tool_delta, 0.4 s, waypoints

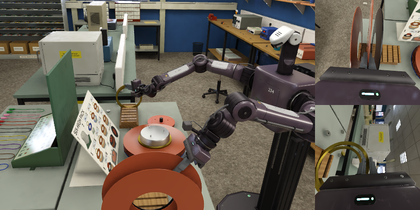R -192 649 1622, -76 10 64, -14 -99 -1, 9. L 71 558 672, -63 78 -9, -9 4 100, 2. Base. Camera 1680, 1 44 90, 100 -2 0

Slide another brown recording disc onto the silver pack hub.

R499543484501500501491 L550494433499502500498 B500500500
